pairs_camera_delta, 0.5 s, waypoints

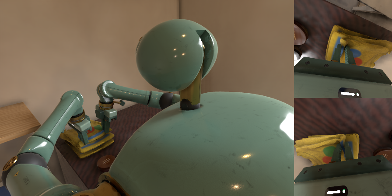R -208 157 836, -12 93 34, 75 31 -58, 12. L -283 190 758, 4 86 51, -77 -30 56, 14. Base. Camera 487, -6 -94 -35

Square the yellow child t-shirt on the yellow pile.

R: position x=-1 y=+1 z=+1 rotation rx=+0.1 ry=+0.0 rz=-0.3 grip=-5 | L: position x=+0 y=+1 z=+1 rotation rx=-0.2 ry=-0.3 rz=+0.4 grip=-5 | base forward=+0 left=+0 turn_left=+0.0
